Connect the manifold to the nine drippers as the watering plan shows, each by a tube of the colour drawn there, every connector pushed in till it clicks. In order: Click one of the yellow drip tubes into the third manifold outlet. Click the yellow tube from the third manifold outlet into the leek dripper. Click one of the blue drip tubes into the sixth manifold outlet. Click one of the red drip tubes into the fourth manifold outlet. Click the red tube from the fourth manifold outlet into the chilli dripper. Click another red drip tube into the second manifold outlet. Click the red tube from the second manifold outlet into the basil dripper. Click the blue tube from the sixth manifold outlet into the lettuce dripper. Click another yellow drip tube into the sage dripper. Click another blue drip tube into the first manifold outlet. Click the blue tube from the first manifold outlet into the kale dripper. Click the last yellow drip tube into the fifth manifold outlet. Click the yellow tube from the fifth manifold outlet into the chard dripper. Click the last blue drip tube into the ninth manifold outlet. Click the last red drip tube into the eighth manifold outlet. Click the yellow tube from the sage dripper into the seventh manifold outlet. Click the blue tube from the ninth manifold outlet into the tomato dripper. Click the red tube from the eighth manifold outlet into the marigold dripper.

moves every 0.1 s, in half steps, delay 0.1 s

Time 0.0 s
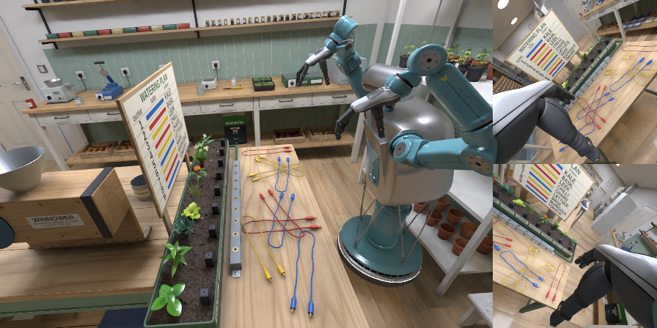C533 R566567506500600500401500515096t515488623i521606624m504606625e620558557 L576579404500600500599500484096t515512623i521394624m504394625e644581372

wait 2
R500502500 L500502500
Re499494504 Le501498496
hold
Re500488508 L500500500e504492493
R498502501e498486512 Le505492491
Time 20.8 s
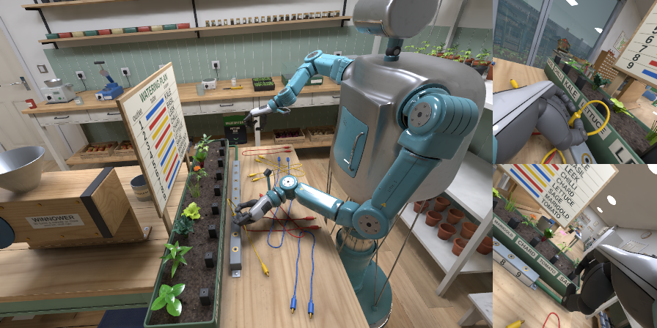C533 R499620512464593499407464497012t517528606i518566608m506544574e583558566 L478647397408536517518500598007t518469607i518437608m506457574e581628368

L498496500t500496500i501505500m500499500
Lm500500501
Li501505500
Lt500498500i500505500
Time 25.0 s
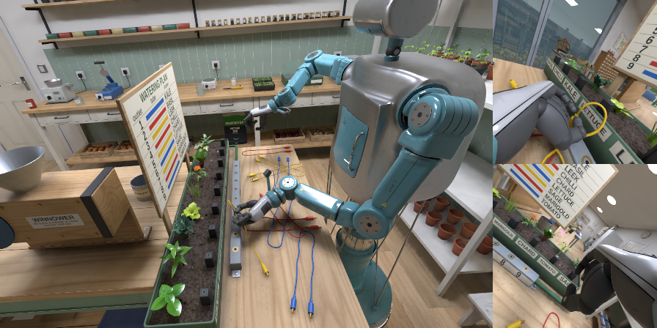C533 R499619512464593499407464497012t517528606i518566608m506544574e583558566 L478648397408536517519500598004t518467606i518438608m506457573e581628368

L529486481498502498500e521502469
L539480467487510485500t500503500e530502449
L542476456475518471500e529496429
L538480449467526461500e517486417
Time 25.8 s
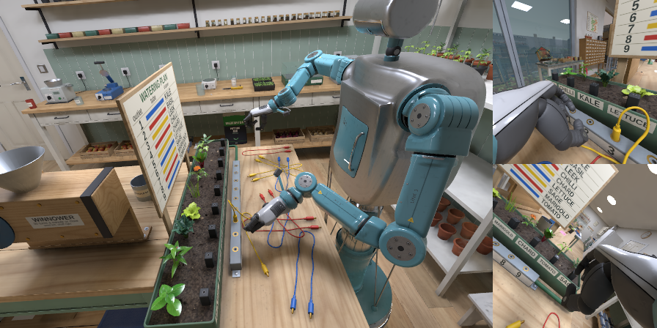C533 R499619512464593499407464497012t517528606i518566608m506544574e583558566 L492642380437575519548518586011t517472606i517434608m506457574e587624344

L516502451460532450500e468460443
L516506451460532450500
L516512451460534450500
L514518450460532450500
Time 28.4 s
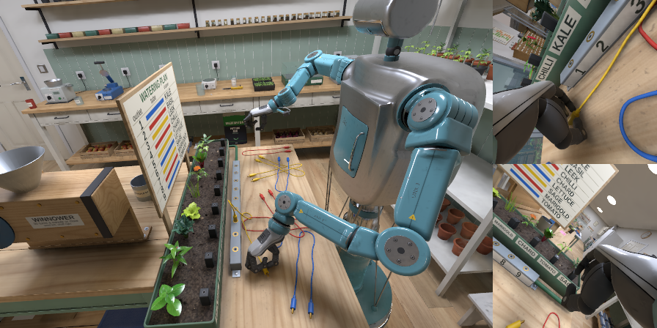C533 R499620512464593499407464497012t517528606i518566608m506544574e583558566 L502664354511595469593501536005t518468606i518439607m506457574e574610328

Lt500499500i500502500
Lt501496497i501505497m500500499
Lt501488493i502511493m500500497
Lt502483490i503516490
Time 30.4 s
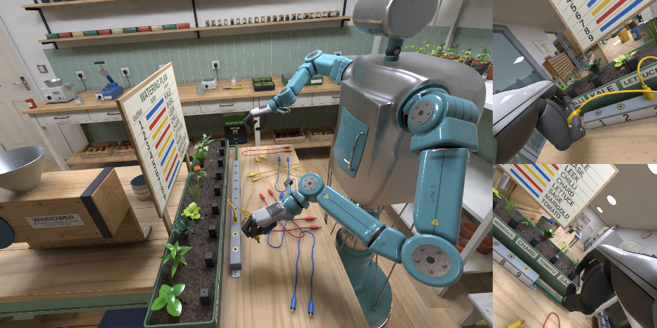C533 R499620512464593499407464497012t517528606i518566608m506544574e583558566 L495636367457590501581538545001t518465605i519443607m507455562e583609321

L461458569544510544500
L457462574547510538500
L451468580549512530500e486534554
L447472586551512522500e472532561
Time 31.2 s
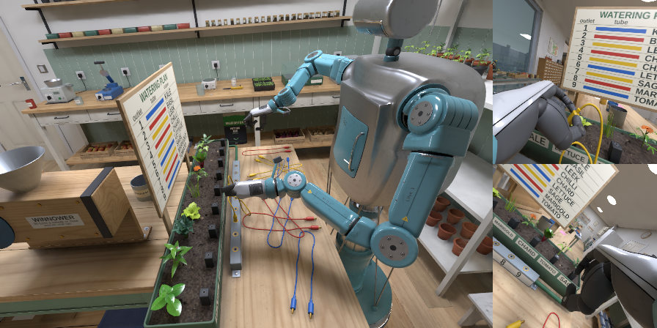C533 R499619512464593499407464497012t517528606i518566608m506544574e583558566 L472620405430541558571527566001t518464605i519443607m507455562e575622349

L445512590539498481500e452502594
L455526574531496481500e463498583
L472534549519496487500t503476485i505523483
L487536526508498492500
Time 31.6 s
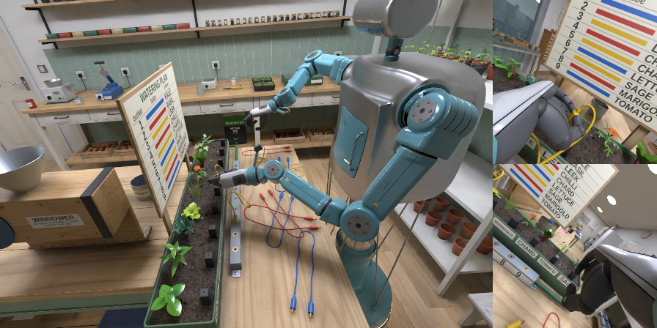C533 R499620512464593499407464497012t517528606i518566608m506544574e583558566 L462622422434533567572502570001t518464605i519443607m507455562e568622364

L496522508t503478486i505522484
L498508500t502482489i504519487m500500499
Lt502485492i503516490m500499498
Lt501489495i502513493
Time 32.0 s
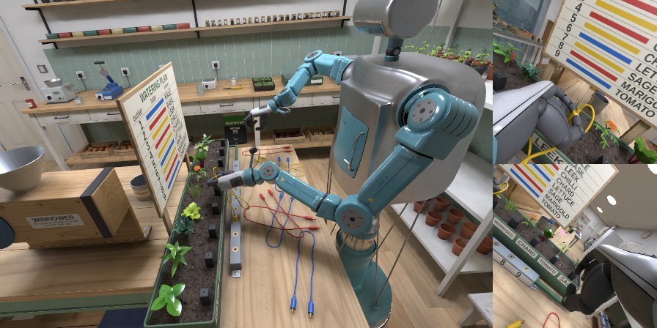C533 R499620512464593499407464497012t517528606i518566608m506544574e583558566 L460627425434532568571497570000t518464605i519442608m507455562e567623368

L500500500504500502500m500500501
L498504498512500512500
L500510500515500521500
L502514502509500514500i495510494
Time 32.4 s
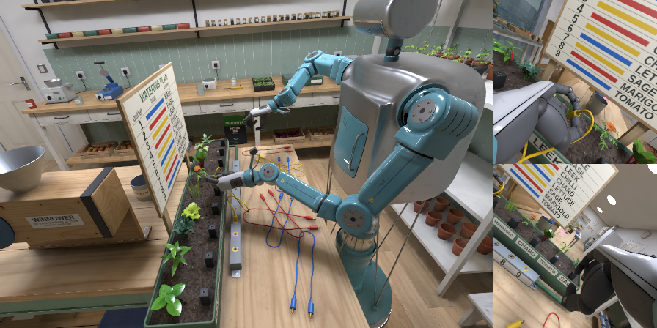C533 R499620512464593499407464497012t517528606i518566608m506544574e583558566 L460627425433527569571497570000t515464605i526444608m507454562e569623369

L502512502504500506500
L500508498
L500510498
L500514498500500498500t504489495i496512493
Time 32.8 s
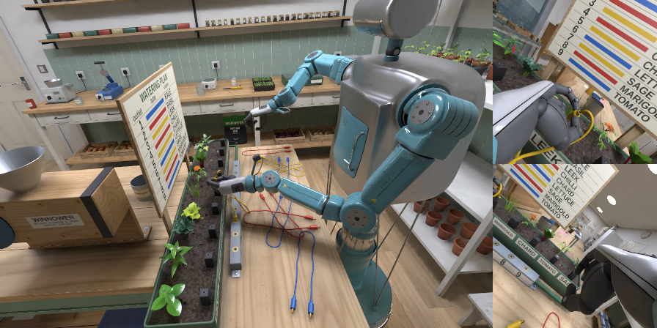C533 R499620512464593499407464497012t517528606i518566608m506544574e583558566 L460629425431519570571499570000t515464605i525444608m507454562e572625372

L500518498498500498500
L500520498498500498500e500500498
L502520500t505486492i499516489e500500498
L504524498498498496500t506484491i501519487
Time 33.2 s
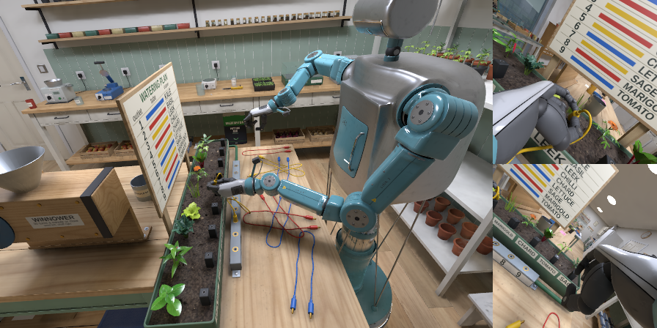C533 R499620512464593499407464497012t517528606i518566608m506544574e583558566 L460631425432520570571499570000t514463605i522442610m507454562e572625373

L506528496498498494500t506481489i501521485
L506534496t506479487i503523482
L508536496498500492500t506478486i505526479
Lt506477485i505527478
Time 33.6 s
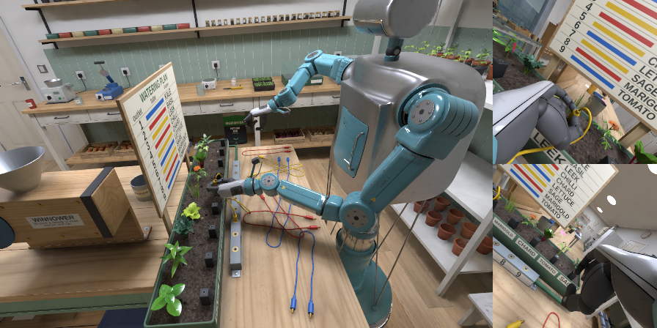C533 R499620512464593499407464497012t517528606i518566608m506544574e583558566 L459632425431520570571499570000t515463605i519441610m507454562e571625373

L508534496498498494500
L510522498500498498500
L510510500502500500500
L510504502502500500500
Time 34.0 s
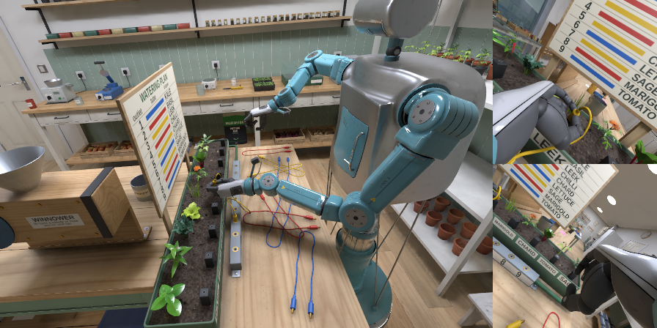C533 R499620512464593499407464497012t517528606i518566608m506544574e583558566 L459632425431521570571499570000t516462605i519441610m507454562e571625373

L508500502502500500500
L508500502
L508500502
hold
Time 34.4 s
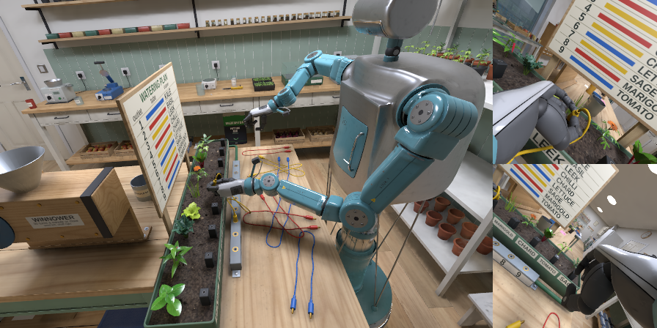C533 R498620512464593499407464497012t517528606i518566608m506544574e583558566 L459631425432520570572499570000t513462605i519441610m507454562e572625373

hold
hold
hold
hold
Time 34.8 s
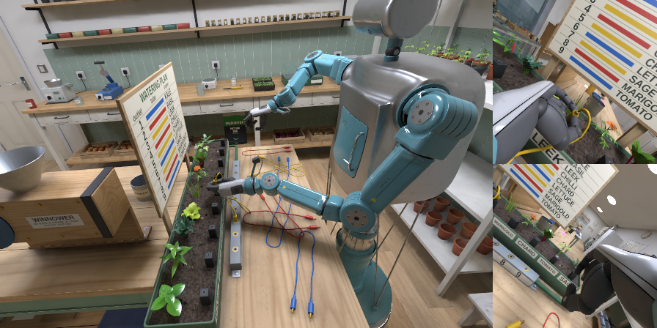C533 R498620512464593499407464497012t517528606i518566608m506544574e583558566 L459631425432519570572499570000t513462605i519441610m507454562e572625373

hold
hold
hold
hold
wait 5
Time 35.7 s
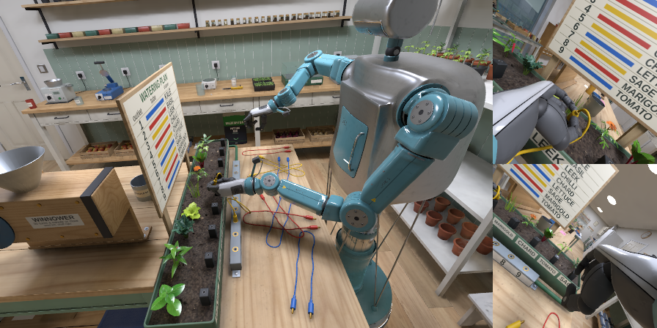C533 R499620512464593499407464497012t517528606i518566608m506544574e583558566 L460631426432519570572499570000t513462605i519442610m507454562e572625373

hold
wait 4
L502492500
L500482500
L500482500
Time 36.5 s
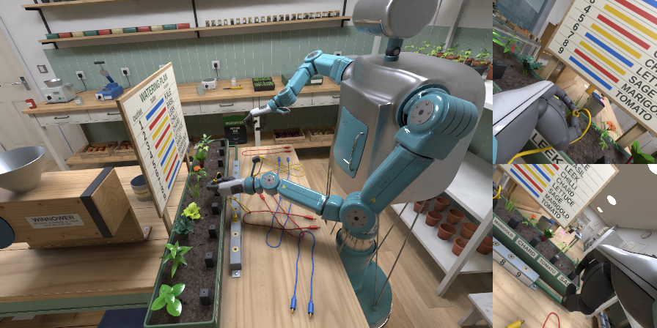C533 R499620512464593499407464497012t517528606i518566608m506544574e583558566 L460629426432520570572499570000t513462605i519442610m507454562e571625372

Lt507480487i505524481
L500496500502500490500t506483490i504521485m500500499
L500494500505500478500t505487493i503518488m500500498
L502494500505500472500t505489495i503515490m500500499e471484473
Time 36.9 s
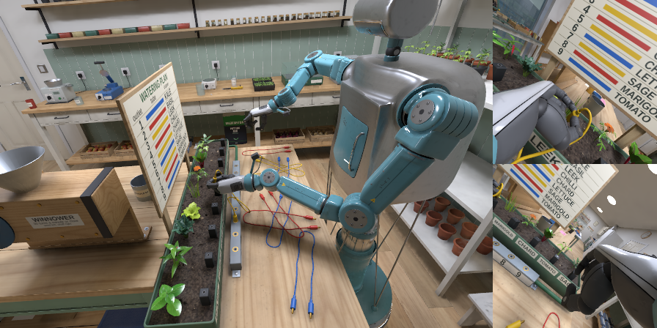C533 R499620512464593499407464497012t517528606i518566608m506544574e583558566 L460628426433522570571495570000t514463605i519442610m507454562e571624371

L502498500505500472500m500500501
L502500500505500472500
L502498502505500472500
L502496500505500472500
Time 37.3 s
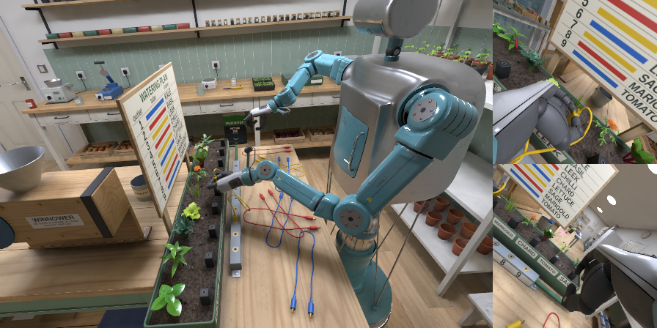C533 R499620512464593499407464497012t517528606i518566608m506544574e583558566 L460628426438533572568477569001t516464605i518442610m507454562e565621367

L502498500503500472500e470480487
L502498500503500482500
Lt503486493i503516489
L500500500t503487494i503515490
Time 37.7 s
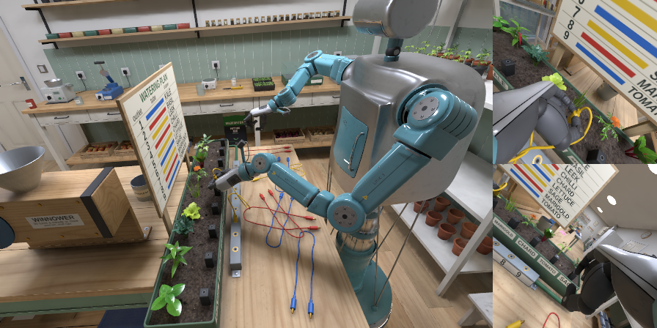C533 R499620512464593499407464497012t517528606i518566608m506544574e583558566 L461627426444540572564465569001t516464605i518442610m507454562e560618366

hold
hold
L500502500498502510500
L500504500495502518500
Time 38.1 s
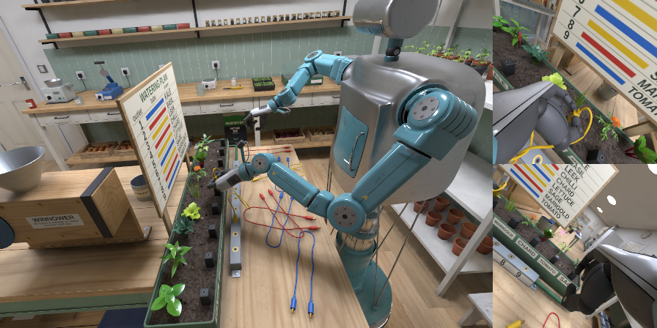C533 R499620512464593499407464497012t517528606i518566608m506544574e583558566 L461627426444540572564466569001t516464605i520442610m507454562e560618366

L500506500495500522500
L500504500497498522500
L500506500
L500508500500500504500
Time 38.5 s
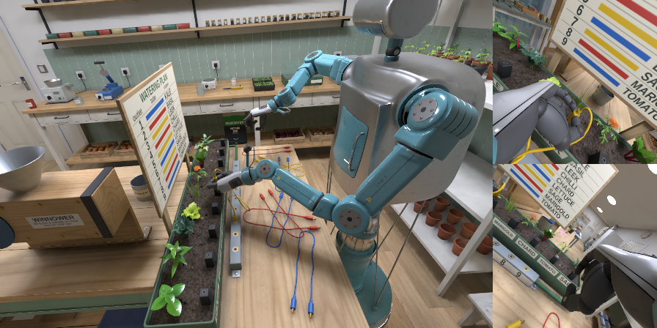C533 R499620512464593499407464497012t517528606i518566608m506544574e583558566 L461628426438533571568478569001t516464605i520442610m507454562e564621366

L500510500
L500510500
L500512500
L500516498
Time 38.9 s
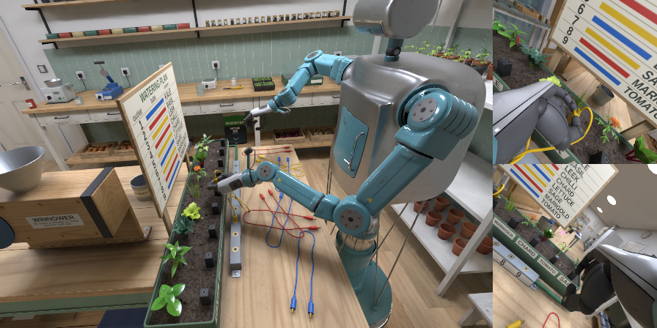C533 R499619512464593499407464497012t517528606i518566608m506544574e583558566 L461630426438532572569478569001t516464605i520442610m507454562e565621366

L500518496498500498500t503485493i502517489e498498494
L500520496498500496500t503482491i502520486
Lt503480489i503522484
Lt503478487i505523482
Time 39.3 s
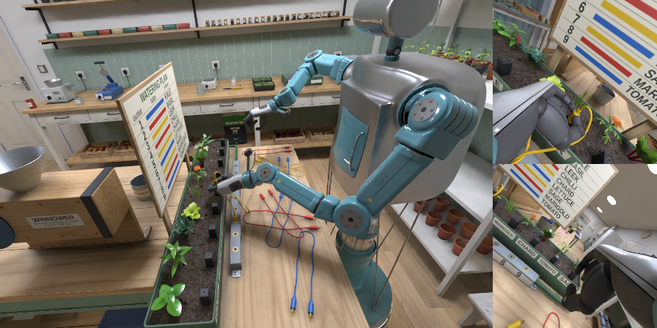C533 R499619512464593499407464497012t517528606i518566608m506544574e583558566 L460631425438533572569478569001t517464605i519442609m507454562e565621365

L502510500t504476485i505525480
L502506500t504475484i505526479
hold
L502506500
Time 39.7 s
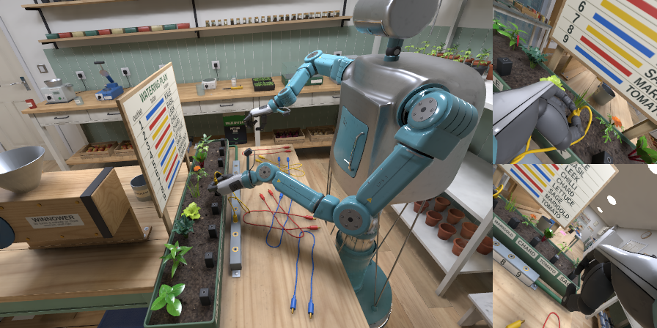C533 R499620512464593499407464497012t517528606i518566608m506544574e583558566 L461631425439533572569478569000t517464605i519442609m507454562e565621365

hold
hold
L500502500500500500500
L500498502m500501501
Lt504481489i504520485m500501503
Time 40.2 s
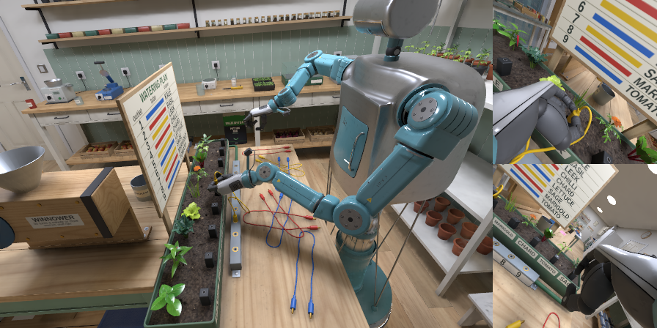C533 R499620512464593499407464497012t517528606i518566608m506544574e583558566 L461631426439533572569478569000t516464605i519442609m507455562e565621366

L500498500502500502500t502493497i501507494m500502507
Lt502503501i499498498m500499508
Lt502504501i500497498m500501508
Li500498498m500500502
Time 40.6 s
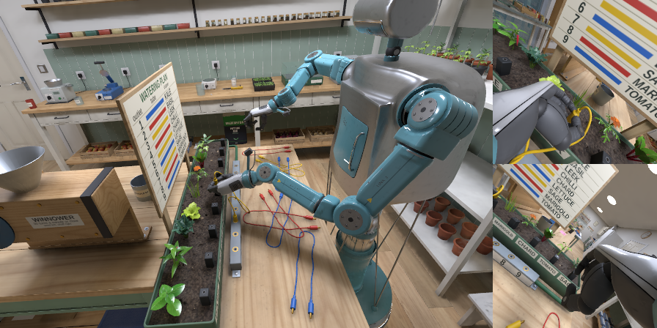C533 R499619512464593499407464497012t517528606i518566608m506544574e583558566 L461630426438532572569478569002t516465605i518440609m507456570e565621366

L500498500t502504501i500497499m500500502
L500496498500500510500t501505501i499497500m500500502
L500494498499504522500t501505501
L502494500499506526500
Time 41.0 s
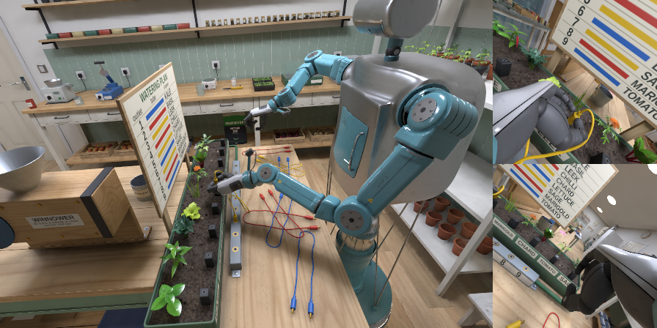C533 R499620512464593499407464497012t517528606i518566608m506544574e583558566 L460630425437529572570482569009t518471607i518436607m507456573e566621366

L502492498499504526500
L502490498499504528500
L502494498499504526500t499500499e521512515
L502498500499504516500t499499499
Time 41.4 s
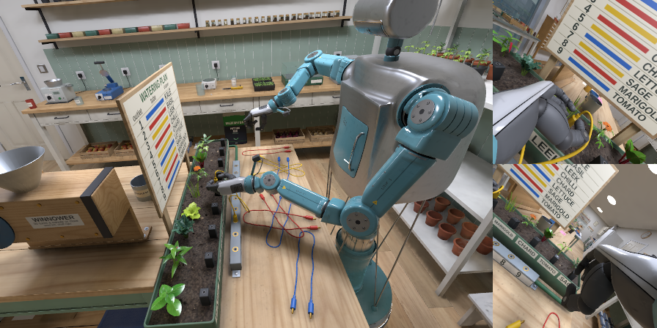C533 R499620512464593499407464497012t517528606i518566608m506544574e583558566 L461627425435517574575497566011t519473607i518436607m507456574e570624368

hold
Lt499499500
hold
Lt500498500i500502500
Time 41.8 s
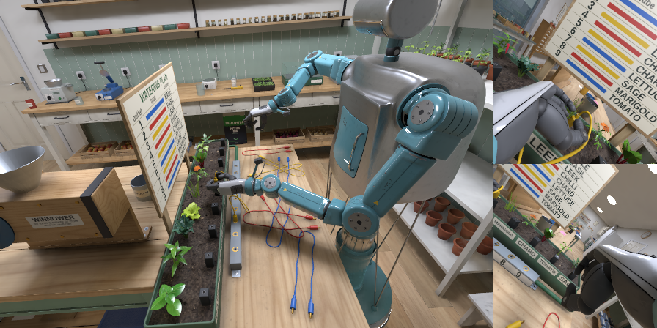C533 R499620512464593499407464497012t517528606i518566608m506544574e583558566 L461627425435514575576501565009t517471606i518436607m507456574e572625368

L500500502
L502500504t501494498i501506498m500500498
Lt500496500i500504500m499500500
L500500502i501504501
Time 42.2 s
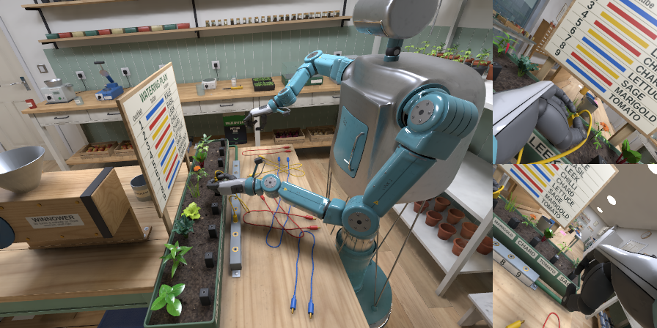C533 R499620512464593499407464497012t517528606i518566608m506544574e583558566 L461627425435514575576501565003t518467605i518440607m507456573e572625369

Li500504501
Lt500498500i501505500m500500501
Lt500498501i500505500
Lt500497501i500499500
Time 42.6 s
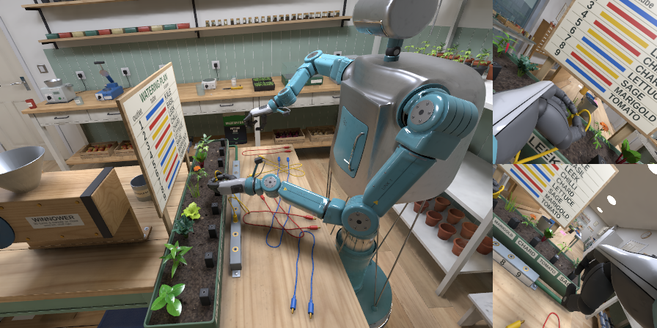C533 R499620512464593499407464497012t517528606i518566608m506544574e583558566 L461627426435514575576501565000t518465606i519444608m506457574e572625369

Lt500501500i500501499
Lt501494496i502508495m500500499
Lt502488492i503515491m500500497
Lt502484490i503517489
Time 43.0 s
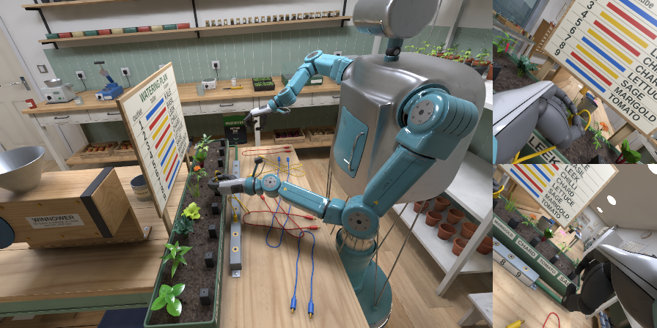C533 R499620512464593499407464497012t517528606i518566608m506544574e583558566 L461627426435514575576501565000t518463606i519446608m506457574e572625369

Lt502486492i503515491m500500497
Lt502485491i503515490m500500497
Lt502484491i504516489m500500497
Lm500500497
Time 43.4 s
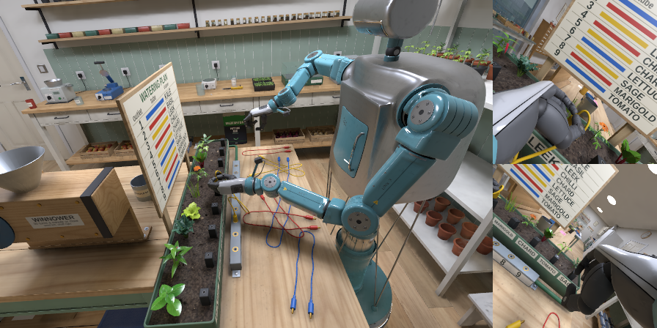C533 R499620512464593499407464497012t517528606i518566608m506544574e583558566 L461627426435514575576501565000t518462605i519447608m506457569e572625369

Lt502482489i504518487m500500497
L500508498t502481488i504519486m500500497
L500516496t503480487m500500497
L500522494i504519485m500500497
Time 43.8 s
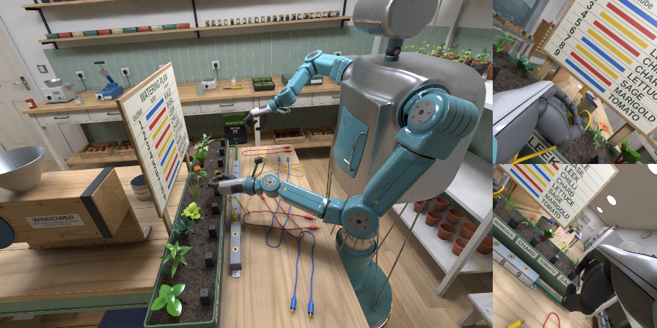C533 R499619512464593499407464497012t517528606i518566608m506544574e583558566 L461627426435514575576501565000t518462606i519447608m506456566e572625369

L498528494
L498534490m500499499
L498540488
L500546488
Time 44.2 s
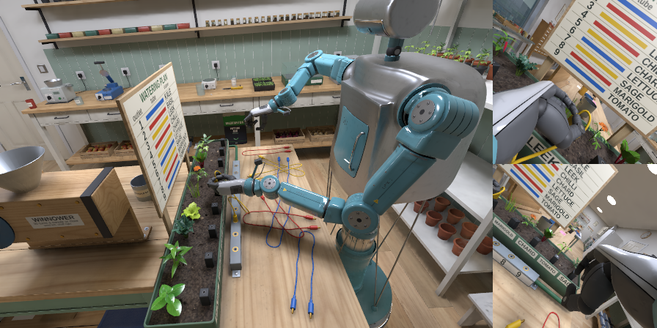C533 R499619512464593499407464497012t517528606i518566608m506544574e583558566 L460627426436512576576502565000t519462606i520447608m506456563e572625371

L500550488
hold
L502542490
hold
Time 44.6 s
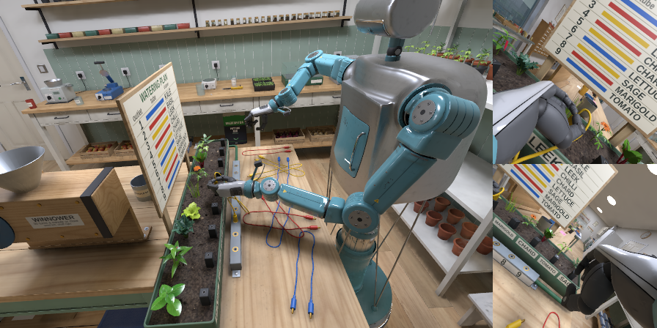C533 R499619512464593499407464497012t517528606i518566608m506544574e583558566 L460629425436512576576502565000t519462605i520447608m506456563e573625372

hold
L502530492
L502518494
L500506496
L500496498
